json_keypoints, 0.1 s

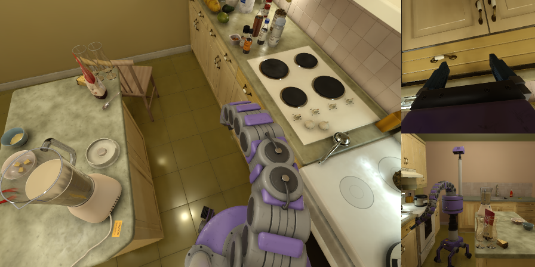R 694 43 849, 46 -59 -66, 79 61 1, 94. Base. Camera 38 165 1784, 46 16 -87, 32 -95 0
{"arm": {"points": [638.5, 113.6, 928.8, 648.8, 7.8, 849.1, 739.0, 77.5, 849.8]}, "base": [0.0, 0.0, 0.000]}

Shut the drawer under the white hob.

{"done": true}
